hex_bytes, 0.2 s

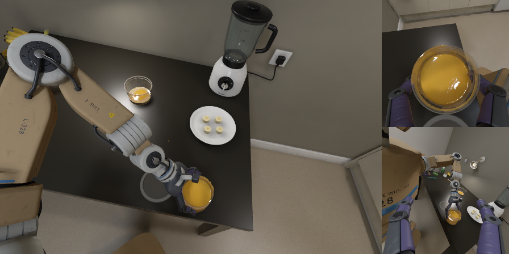R 151 315 -123, -72 19 67, 59 -33 74, 126, tips 0 -74 146, 0 74 147. L 88 593 148, 62 76 -17, -27 0 -96, 88, tips 0 54 146, 0 -51 147. Camera 636, 10 82 56, 99 -12 0

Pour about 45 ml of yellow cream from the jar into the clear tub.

8037FE8038008008000008008008008008008007EF8028238008008006B1800800800800800800
